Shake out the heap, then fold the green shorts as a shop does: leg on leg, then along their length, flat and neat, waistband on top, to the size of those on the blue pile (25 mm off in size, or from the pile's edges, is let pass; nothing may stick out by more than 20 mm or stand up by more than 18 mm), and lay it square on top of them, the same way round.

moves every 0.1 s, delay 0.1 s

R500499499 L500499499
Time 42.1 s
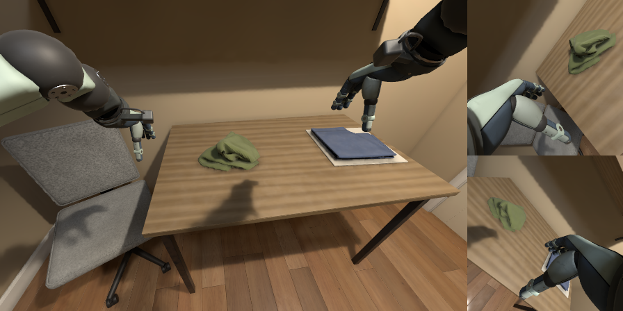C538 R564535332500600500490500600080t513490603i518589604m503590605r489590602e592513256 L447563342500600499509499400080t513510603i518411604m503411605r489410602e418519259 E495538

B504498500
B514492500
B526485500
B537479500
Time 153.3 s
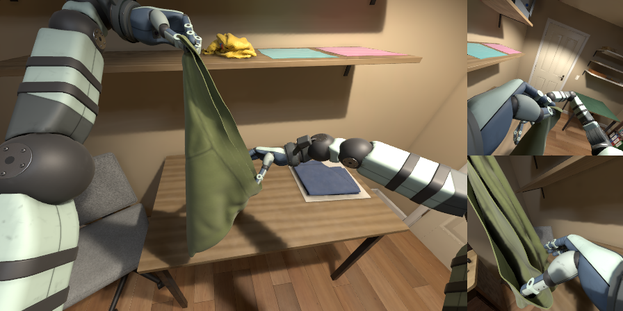C538 R513578333429545446440500580079t513493604i518585606m503585606r490586602e611557285 L488506332557534425421500439000t510468605i518459605m503458606r489462602e447534288 E495538

hold
hold
R500500498
hold
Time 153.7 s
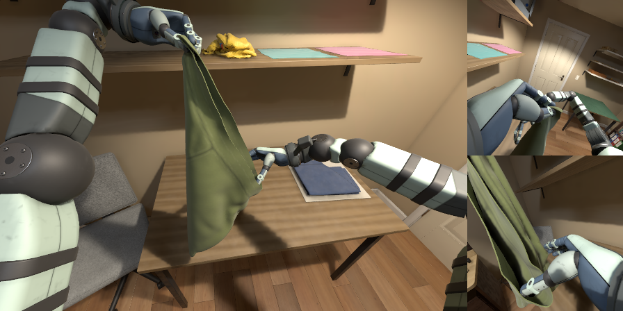C538 R513578333429545446440500580079t513493604i518585606m503585606r490586602e611557284 L488506332557534425421500439000t510468605i518459605m503458606r489462602e447534288 E495538

R500500498
hold
R500500498
hold
R500499498
R500499498
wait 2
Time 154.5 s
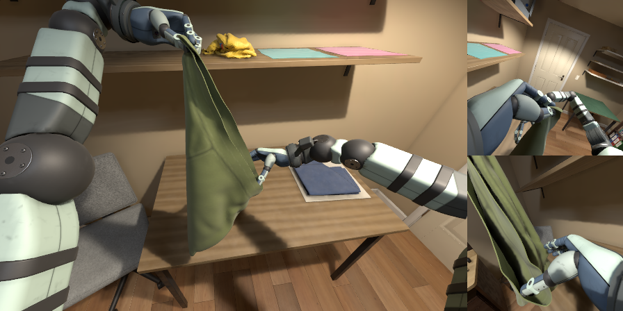C538 R514578333429545446440500580079t513493604i518585606m503585606r490586602e612557284 L488506332557534425421500439000t510468605i518459605m503458606r489462602e447534288 E495538

hold
hold
hold
hold
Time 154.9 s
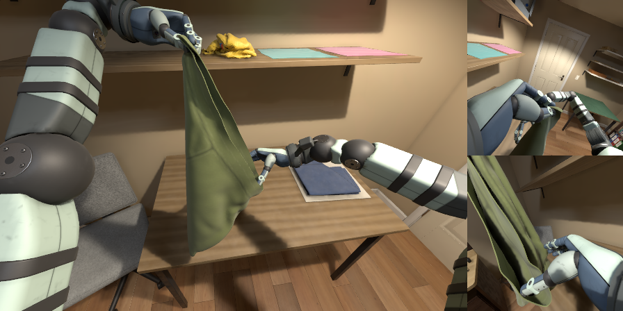C538 R514578333429545446440500580079t513493604i518585606m503585606r490586602e612557284 L488506332557534425421500439000t510468605i518459605m503458606r489462602e447534288 E495538

hold
hold
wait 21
R501499500t500497499i500504499m500504500r500504500
R504498502500501500500
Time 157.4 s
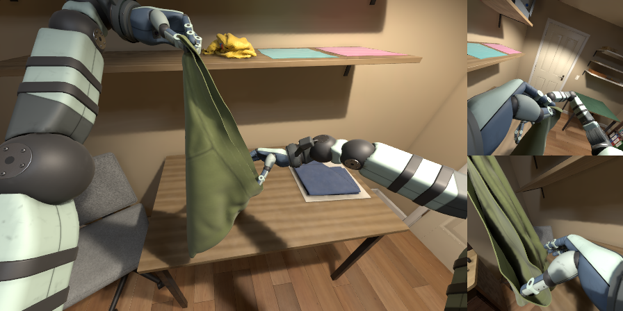C538 R514578333429545446440500580080t513492604i518586605m503586606r490587602e612557284 L488506332557534425421500439000t510468605i518459605m503458606r489462602e447534288 E495538

R507497504501502500500t500497499
R510496505501503500500i500502499
R511495505500503500500
R509496505500502500500
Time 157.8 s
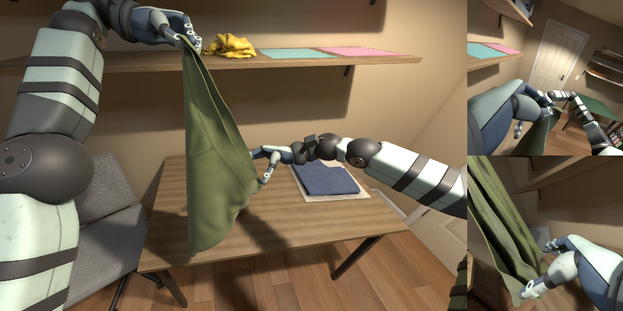C538 R518577336427545449443500582080t513490603i518586605m503589606r490590602e613557282 L488506332557534425421500439000t510468605i518459605m503458606r489462602e447534288 E495538

R507497505500502500500
R505497503500502500500
hold
R500499499
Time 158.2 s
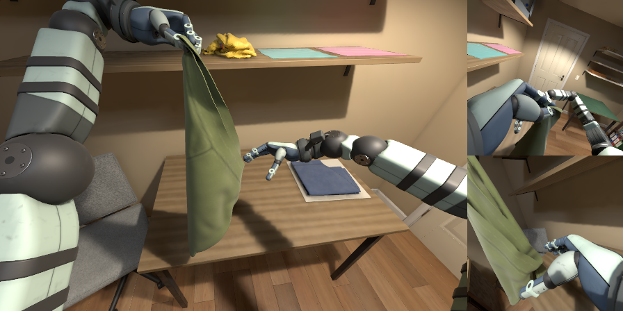C538 R521576338425545451445500584080t513490603i518585605m503589606r490590602e614557281 L488506332557534425421500439000t510468605i518459605m503458606r489462602e447534288 E495538

hold
hold
hold
hold
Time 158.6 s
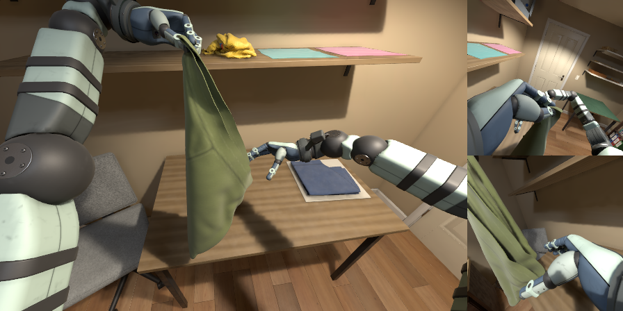C538 R521576338425545451445500584080t513490603i518585605m503589606r490590602e614557282 L488506332557534425421500439000t510468605i518459605m503458606r489462602e447534288 E495538

hold
R498499498
hold
hold
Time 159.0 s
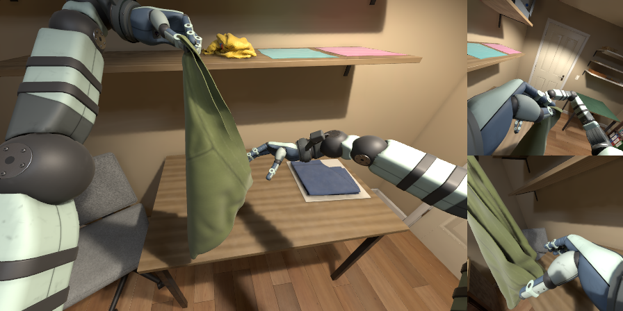C538 R520576338426545451445500584080t513490603i518586605m503589606r490590602e613557282 L488506332557534425421500439000t510468605i518459605m503458606r489462602e447534288 E495538

hold
hold
hold
hold
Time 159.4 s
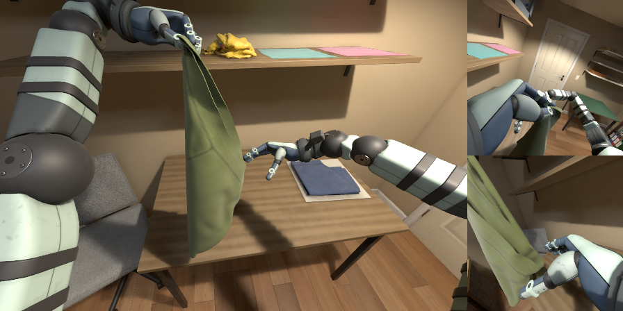C538 R520576338426545451445500584080t513490603i518586605m503589606r490590602e613557282 L488506332557534425421500439000t510468605i518459605m503458606r489462602e447534288 E495538

hold
hold
hold
hold
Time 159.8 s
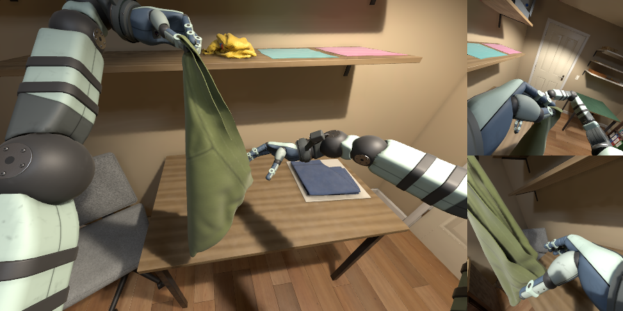C538 R520576338426545451445500584080t513490603i518586605m503589606r490590602e614557282 L488506332557534425421500439000t510468605i518459605m503458606r489462602e447534288 E495538

hold
hold
hold
hold
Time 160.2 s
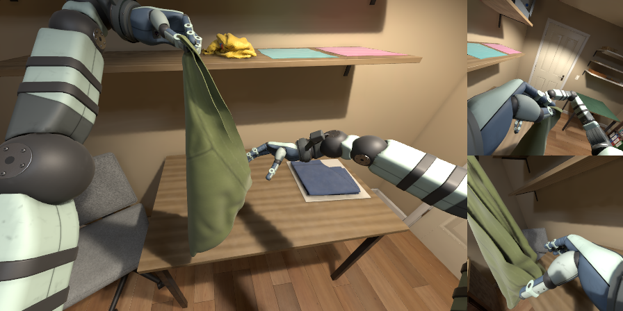C538 R520576338425545451445500584080t513490603i518586605m503589606r490590602e614557282 L488506332557534425421500439000t510468605i518459605m503458606r489462602e447534288 E495538

hold
hold
hold
hold
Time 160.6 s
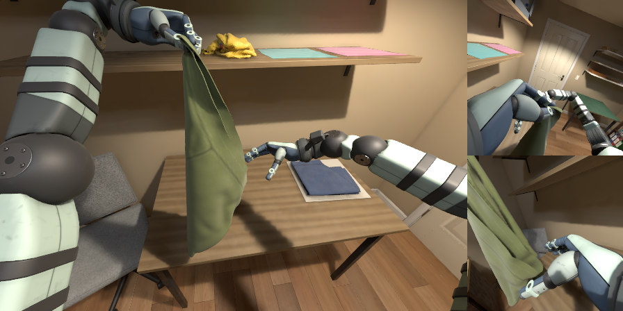C538 R520576338425545451445500584080t513490603i518586605m503589606r490590602e614557282 L488506332557534425421500439000t510468605i518459605m503458606r489462602e447534288 E495538

hold
hold
hold
hold
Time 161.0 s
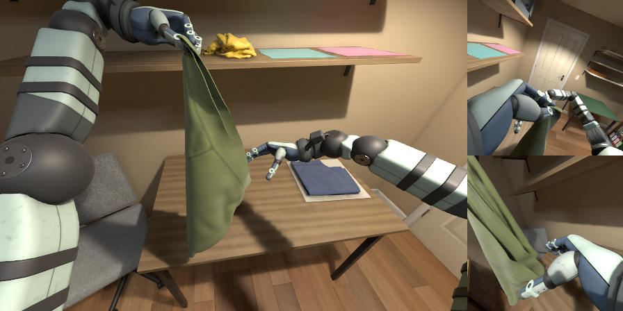C538 R520576338425545451445500584080t513490603i518587605m503589606r490590602e614557282 L488506332557534425421500439000t510468605i518459605m503458606r489462602e447534288 E495538

hold
hold
hold
hold
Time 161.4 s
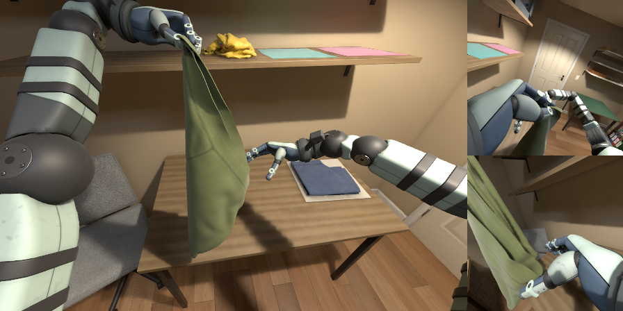C538 R520576338425545451445500584080t513490603i518587605m503589606r490590602e614557282 L488506332557534425421500439000t510468605i518459605m503458606r489462602e447534288 E495538

hold
hold
hold
hold
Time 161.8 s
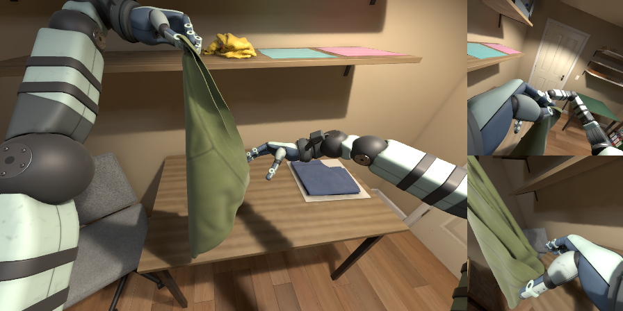C538 R520576338425545451445500584080t513490603i518587605m503589606r490590602e614557282 L488506332557534425421500439000t510468605i518459605m503458606r489462602e447534288 E495538

hold
hold
hold
hold
hold
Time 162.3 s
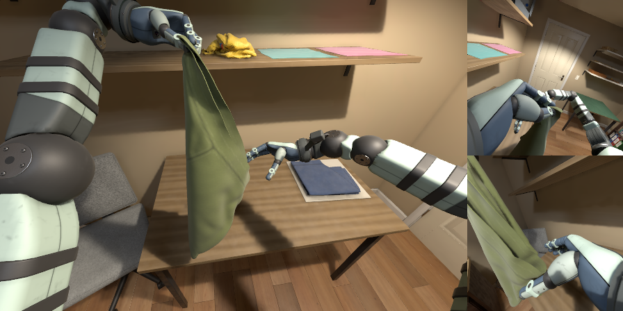C538 R520576338425545451445500584080t513490603i518587605m503589606r490590602e614557282 L488506332557534425421500439000t510468605i518459605m503458606r489462602e447534288 E495538

hold
hold
hold
hold
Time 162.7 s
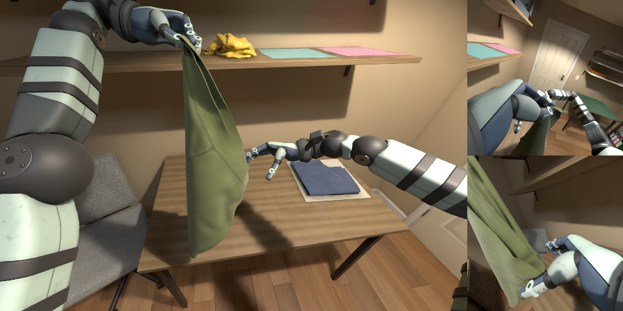C538 R520576338425545451445500584080t513490603i518587605m503589606r490590602e614557282 L488506332557534425421500439000t510468605i518459605m503458606r489462602e447534288 E495538

hold
hold
hold
hold
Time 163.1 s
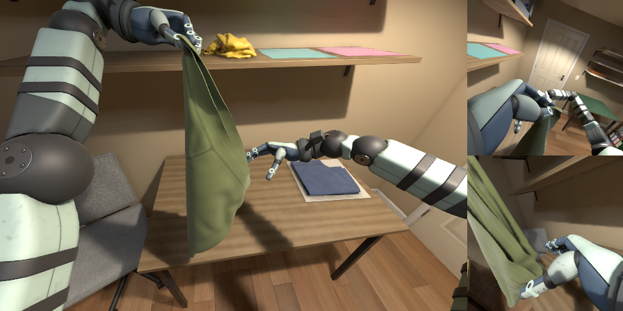C538 R520576338425545451445500584080t513490603i518587605m503589606r490590602e614557282 L488506332557534425421500439000t510468605i518459605m503458606r489462602e447534288 E495538

hold
hold
hold
hold
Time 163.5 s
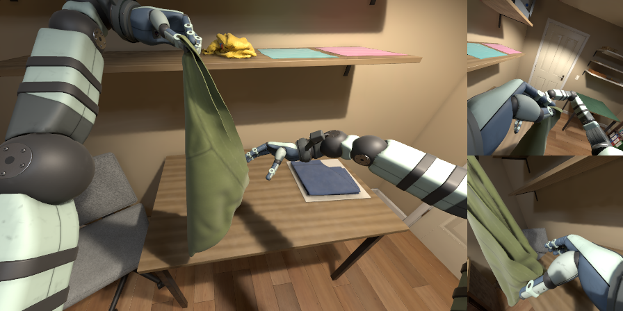C538 R520576338425545451445500584080t513490603i518587605m503589606r490590602e614557282 L488506332557534425421500439000t510468605i518459605m503458606r489462602e447534288 E495538

hold
hold
hold
hold
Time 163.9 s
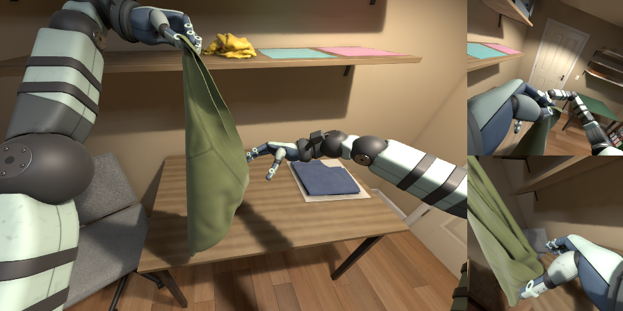C538 R520576338425545451445500584080t513490603i518587605m503589606r490590602e614557282 L488506332557534425421500439000t510468605i518459605m503458606r489462602e447534288 E495538

hold
hold
hold
hold
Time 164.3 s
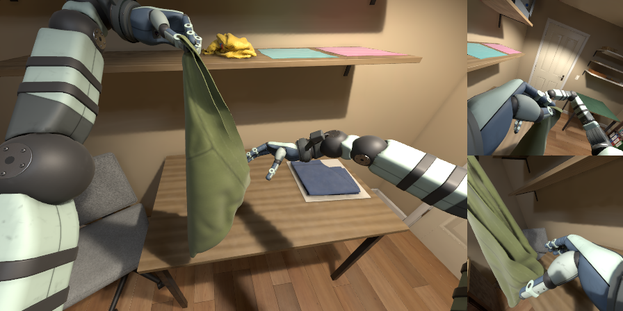C538 R520576338425545451445500584080t513490603i518587605m503589606r490590602e614557282 L488506332557534425421500439000t510468605i518459605m503458606r489462602e447534288 E495538

hold
hold
hold
hold
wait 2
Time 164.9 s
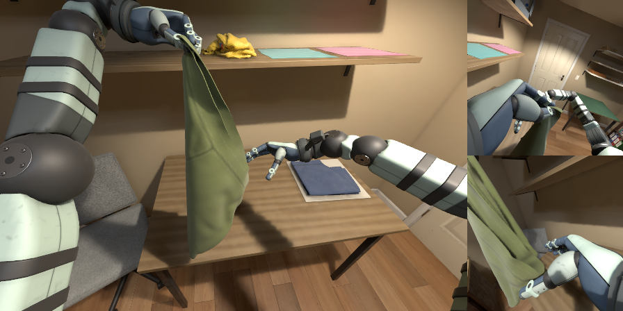C538 R520576338425545451445500584080t513490603i518587605m503589606r490590602e614557282 L488506332557534425421500439000t510468605i518459605m503458606r489462602e447534288 E495538

hold
hold
hold
hold
